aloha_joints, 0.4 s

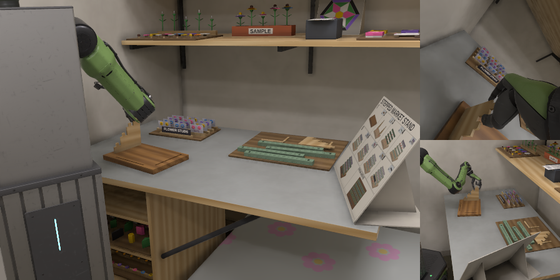R joints 14 38 102 -113 57, 430 -465 142, -26 -5 -97, 33 -94 -4, 18, tips 15 24 124, 15 71 125, 6 44 63, -10 41 59. Torso joints 738. Base. Camera -1167 144 559, 82 -50 -30, -53 -85 -3
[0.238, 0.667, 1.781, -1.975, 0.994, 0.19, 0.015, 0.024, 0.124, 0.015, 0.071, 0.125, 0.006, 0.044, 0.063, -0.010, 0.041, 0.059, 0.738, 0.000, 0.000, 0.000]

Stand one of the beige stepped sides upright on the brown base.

[0.239, 0.669, 1.783, -1.981, 0.992, 0.03, 0.016, 0.034, 0.122, 0.016, 0.062, 0.123, 0.006, 0.045, 0.063, -0.010, 0.041, 0.059, 0.726, 0.000, 0.000, 0.000]
